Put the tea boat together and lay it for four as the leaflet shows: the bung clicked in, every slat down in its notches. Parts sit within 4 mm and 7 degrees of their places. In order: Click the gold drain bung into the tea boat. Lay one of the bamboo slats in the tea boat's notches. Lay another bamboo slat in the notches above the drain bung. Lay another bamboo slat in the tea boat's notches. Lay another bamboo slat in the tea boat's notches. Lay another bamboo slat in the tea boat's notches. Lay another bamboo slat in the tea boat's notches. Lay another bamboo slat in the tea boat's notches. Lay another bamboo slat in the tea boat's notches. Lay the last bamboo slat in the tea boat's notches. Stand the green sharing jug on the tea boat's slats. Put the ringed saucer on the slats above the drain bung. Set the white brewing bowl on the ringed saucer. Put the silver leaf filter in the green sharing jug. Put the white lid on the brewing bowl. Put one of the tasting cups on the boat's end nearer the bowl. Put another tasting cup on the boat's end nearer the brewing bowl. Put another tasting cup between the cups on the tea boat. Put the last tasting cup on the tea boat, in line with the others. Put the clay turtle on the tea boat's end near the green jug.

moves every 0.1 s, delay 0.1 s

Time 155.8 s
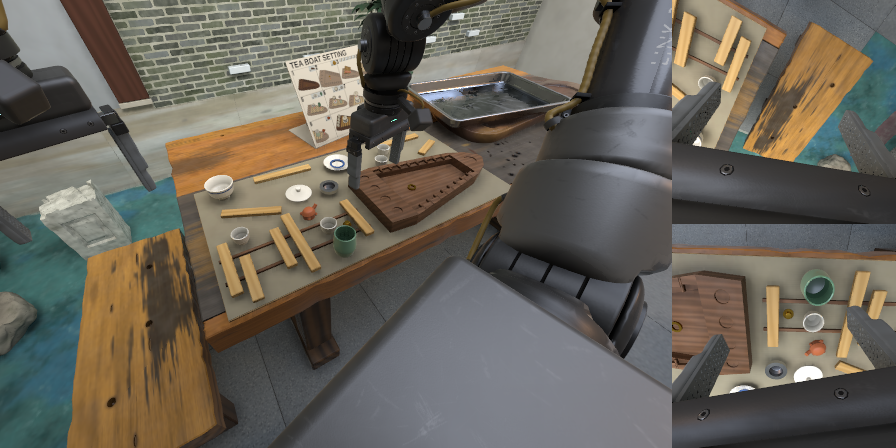C546 R517580359500600500428500431110e575490340 L430552304500600500428500431110e431471232 E456546

hold
B500500498
B500500493
B500500484
B500500476
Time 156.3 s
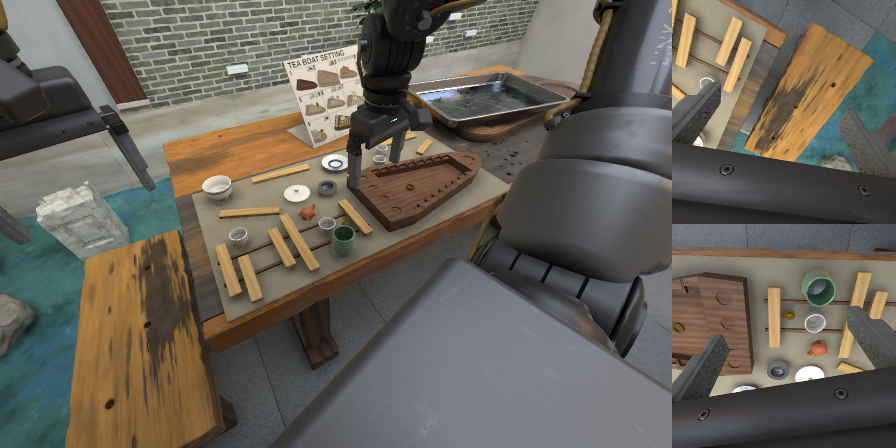C546 R517579359500600500428500431110e574490341 L430552304500600500428500431110e432471232 E456546

R502500500 B500500468
B500500460
L501500500 B500500453
B500500447
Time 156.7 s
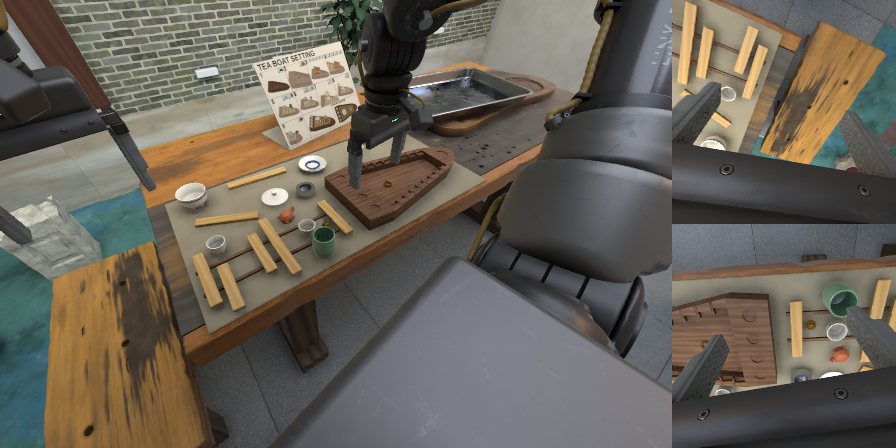C546 R518580359500600500428500431110e573490341 L430552304500600500428500431110e431471231 E456546

L501500500 B500500441
B500500434
R501500500 B500500429
L501499500 B500500425
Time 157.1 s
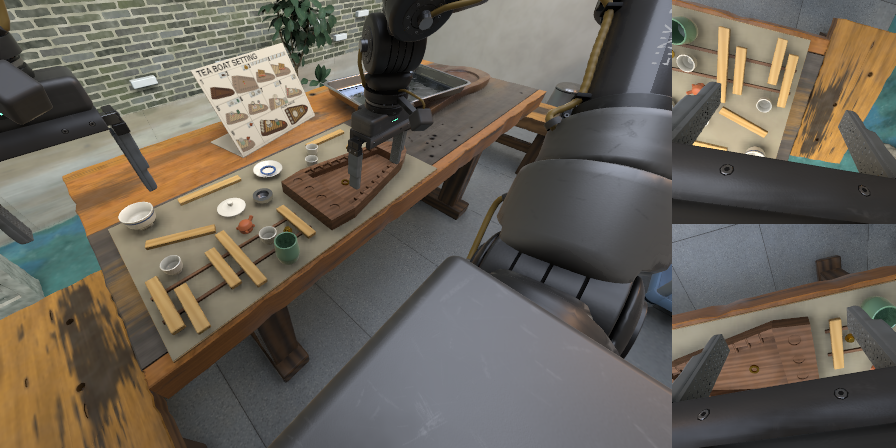C546 R518580359500600500428500431110e575490340 L430552304500600500428500431110e432471232 E456546

B500500421
B500500418
L500500500 B500500415
R501499499 B500500414
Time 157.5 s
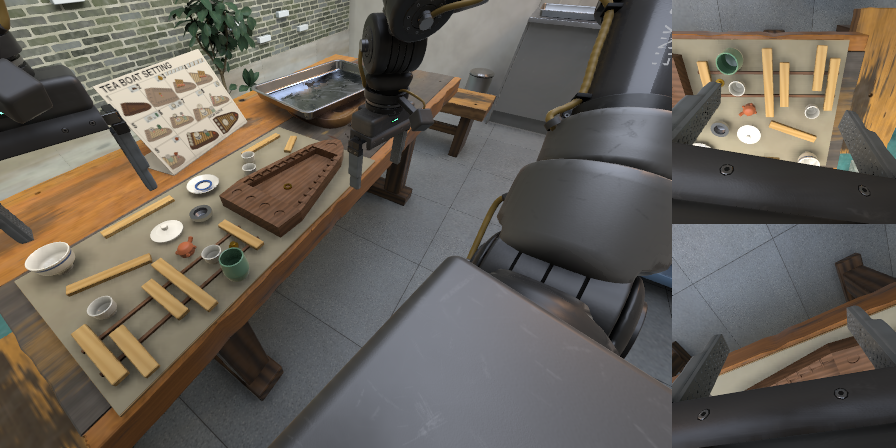C546 R518580359500600500428500431110e571491342 L430552304500600500428500431110e431471230 E456546

B500500413
B500500412
B500500413
B500500414
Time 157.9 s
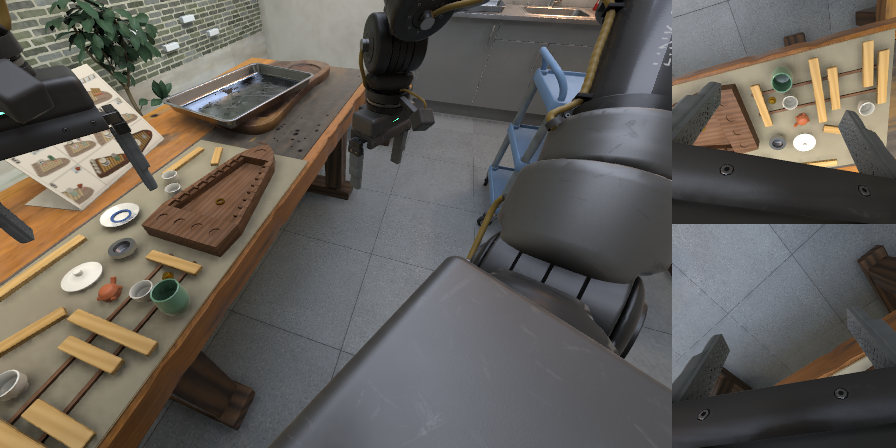C546 R518580359500600500428500431110e572491342 L430552304500600500428500431110e431471230 E456546

B500500415
B500500418
B500500422
B500500425
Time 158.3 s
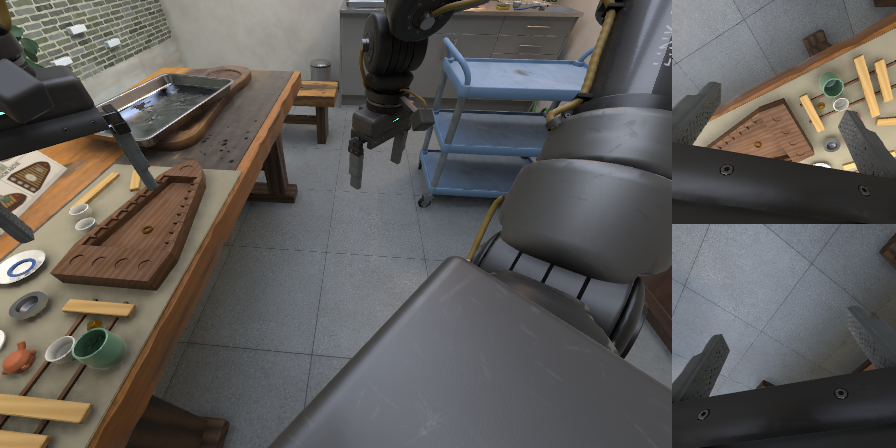C546 R518580359500600500428500431110e572491342 L430552304500600500428500431110e431471230 E456546

R499500499 B500500430
B500500436
B500500442
R499499500 B500500448
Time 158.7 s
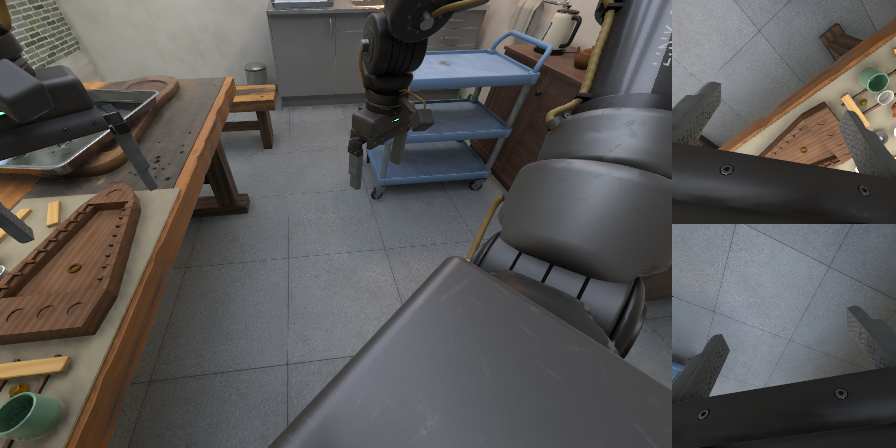C546 R518580359500600500428500431110e573491342 L430552304500600500428500431110e431471231 E456546

L499500499 B500500455
B500500462
R499500500 B500500470
L499500499 B500500478
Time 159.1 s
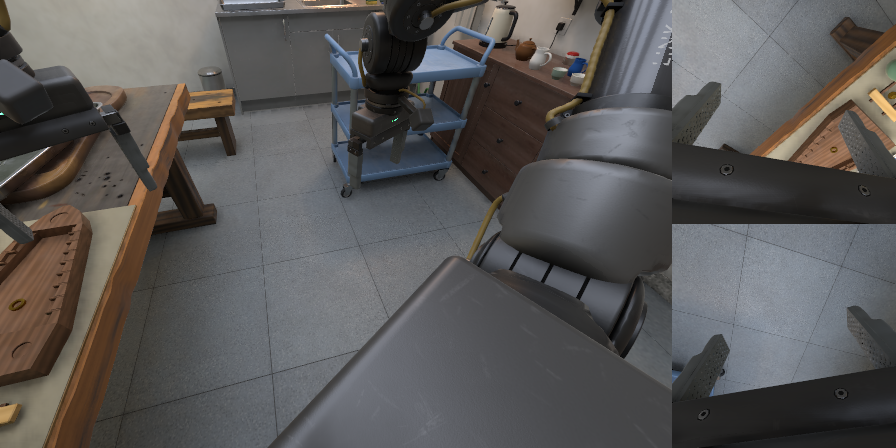C546 R518579359500600500428500431110e575490340 L430552304500600500428500431110e431471232 E456546

B500500485
R498500499 L499500499
hold
hold
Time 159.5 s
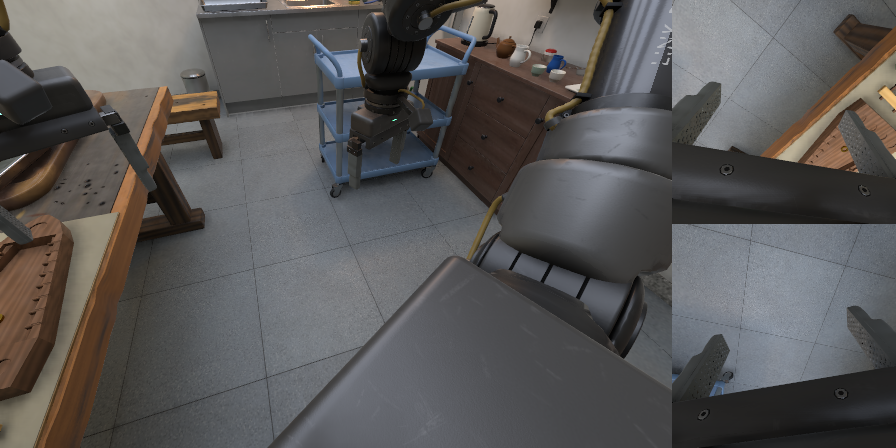C546 R517580359500600500428500431110e575490340 L430552304500600500428500431110e431471232 E456546

hold
hold
hold
B502500500
B510500500
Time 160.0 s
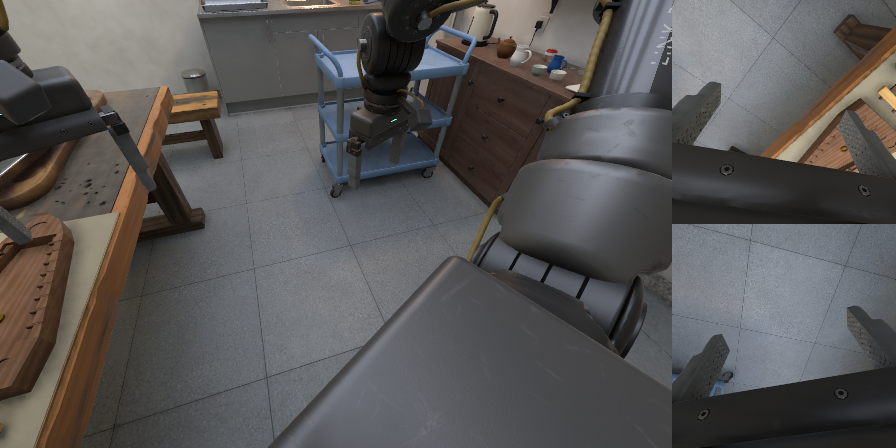C546 R517580359500600500428500431110e575490340 L430552304500600500428500431110e431471232 E456546

B522500501
B535500502
B545500503
B555500503
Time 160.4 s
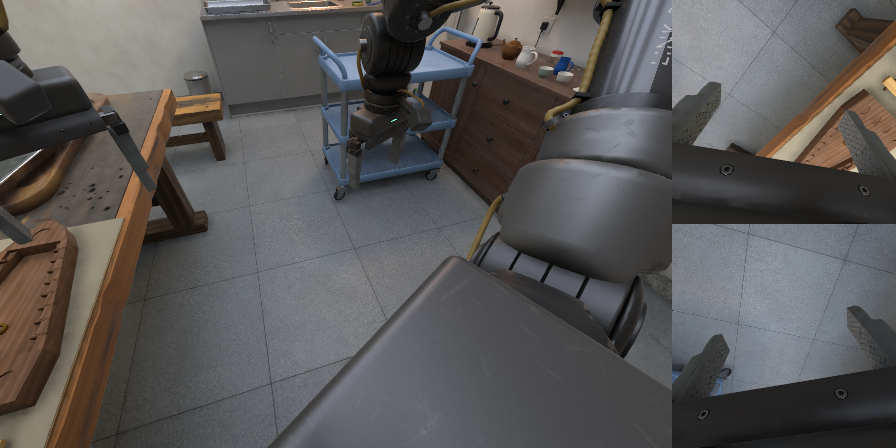C546 R517579359500600500428500431110e576490339 L430552304500600500428500431110e432471231 E456546

B561500503
B566500504
B568500504
B567500504
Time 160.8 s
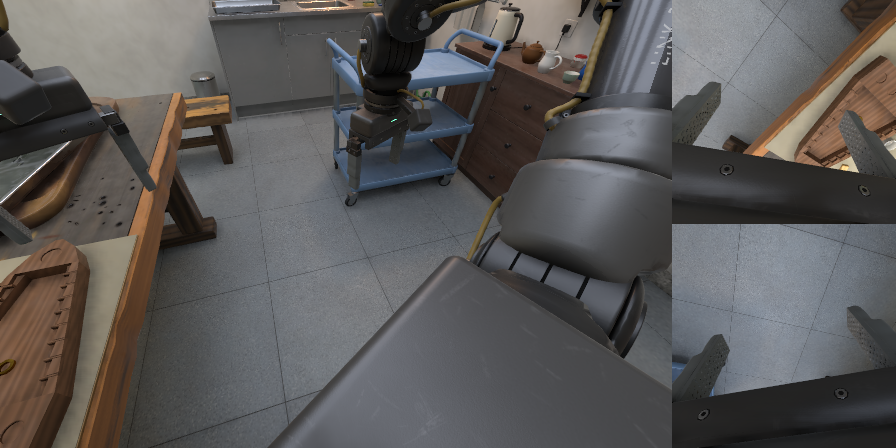C546 R517580359500600500428500431110e577490338 L430552304500600500428500431110e434471230 E456546

B565500504
B560500504
B551500504
B541500503
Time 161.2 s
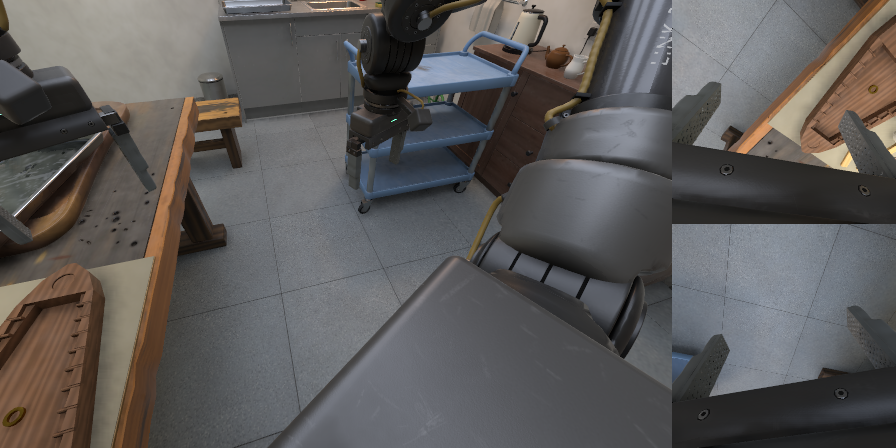C546 R517580359500600500428500431110e575490340 L430553304500600500428500431110e432471232 E456546

B531500502
B518500501
B507500502
B500500508
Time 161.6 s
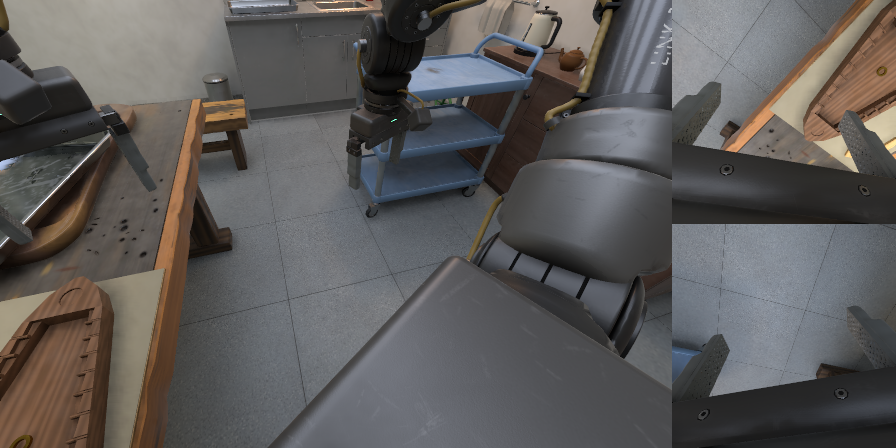C547 R517580359500600500428500431110e576490339 L430553304500600500428500431110e432471231 E456546

B499500518
B499500531
R497500501 L497501500 B500500543
B500500553
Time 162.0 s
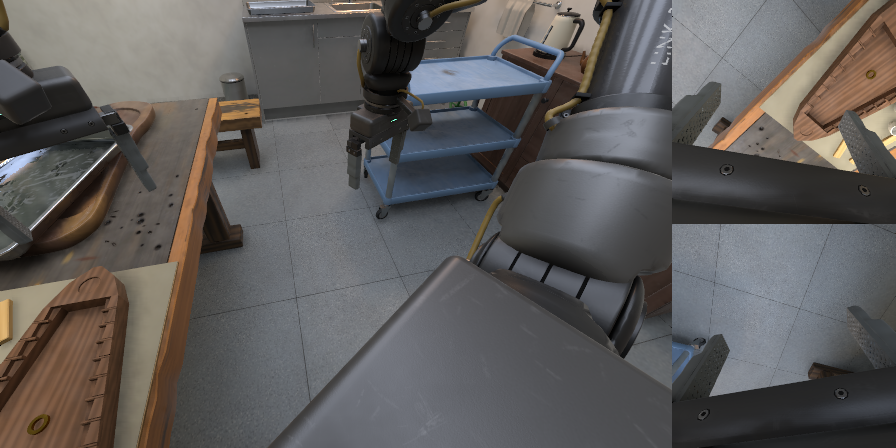C546 R517580359500600500428500431110e576490339 L430552304500600500428500431110e431471233 E456546

R498499499 B500500562
R499499498 L499499498 B500500569
B500500575
R499500500 B500500580
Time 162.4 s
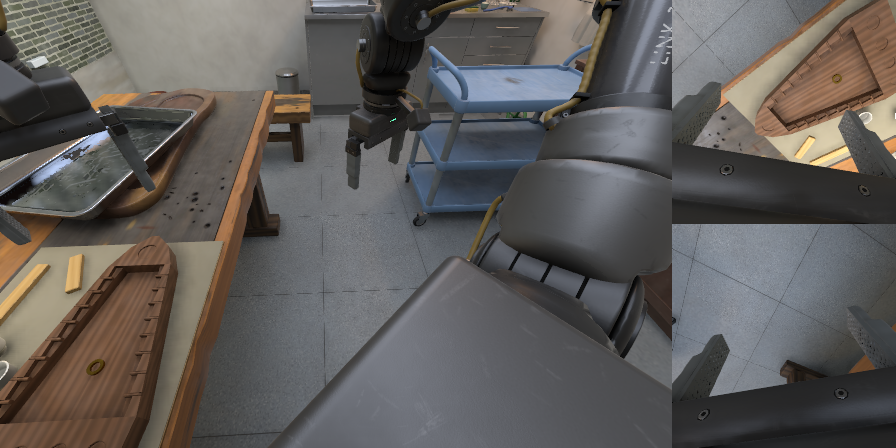C546 R517579359500600500428500431110e574490340 L429552304500600500428500431110e431471232 E456546

B500500583
B500500582
B500500580
B500500578
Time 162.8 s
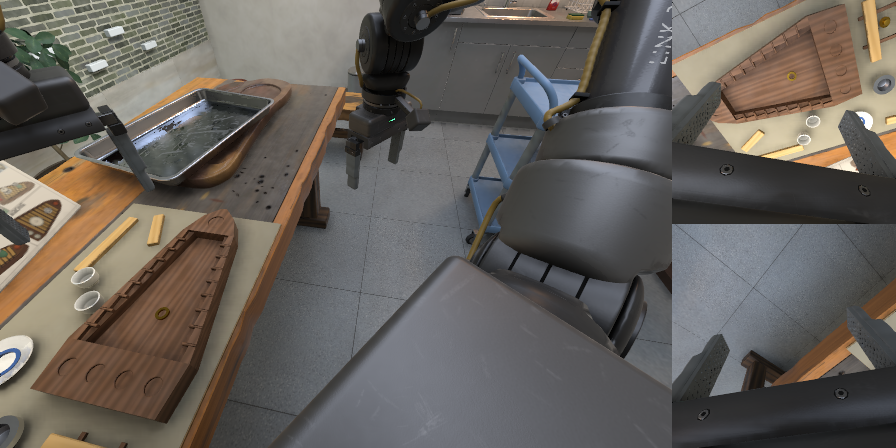C546 R517580359500600500428500431110e578490338 L429552304500600500428500431110e432471234 E456546

B500500573
B500500567
B500500559
B500500549
